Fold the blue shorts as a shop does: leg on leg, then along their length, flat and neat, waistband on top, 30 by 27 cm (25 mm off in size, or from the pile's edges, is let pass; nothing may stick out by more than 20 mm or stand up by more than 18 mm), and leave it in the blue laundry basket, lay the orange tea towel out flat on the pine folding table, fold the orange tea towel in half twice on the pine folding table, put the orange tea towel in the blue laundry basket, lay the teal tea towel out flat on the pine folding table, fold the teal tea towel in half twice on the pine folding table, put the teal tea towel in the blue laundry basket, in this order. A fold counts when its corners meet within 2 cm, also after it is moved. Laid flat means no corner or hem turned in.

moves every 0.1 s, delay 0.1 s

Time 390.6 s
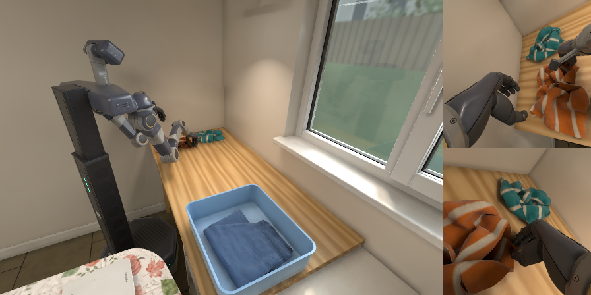C527 R440681604499600499565502576006t515535624i521558626m504553626r487557621l472554609e422649508 L381635613500600500439500421050t515486624i521421626m504421625r488420622l472419610e365644550

Rt500504500i500494499m500494499r500495500
R499504497t500505500i500492499r500495500
Rt500503499i500492498m500497498r500495500
R499504497t500504499i499495498m501496498l500499500
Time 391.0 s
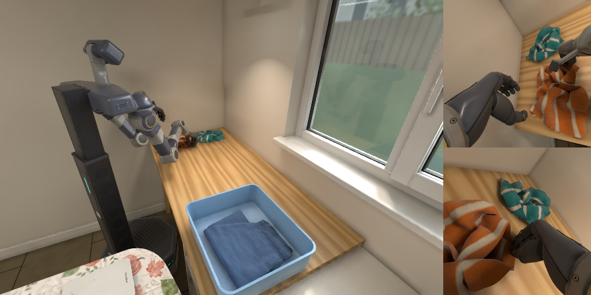C527 R439681604499600499565502576001t515537625i522555627m503551627r487550622l472550609e422649507 L381635613500600500439500421050t515486624i521421626m504421625r488420622l472419610e365644550

Rt501516495i499490496m501493497
Rt503526490i498485494m501490495
Rt504533485i498480492m501487494
hold
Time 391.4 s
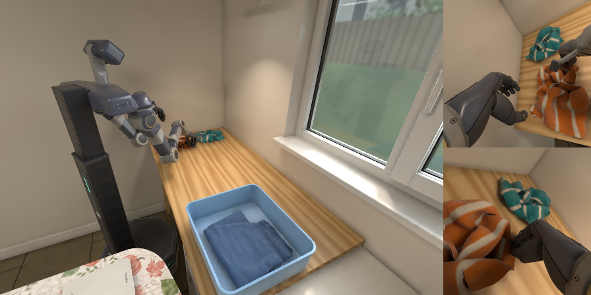C527 R439681603499600499565502576000t515538625i522554626m502551627r487547621l472549609e422649507 L381635613500600500439500421050t515486624i521421626m504421625r488420622l472419610e365644550

hold
Rt504532485
R500498499500500500500
R500492498
R500485498
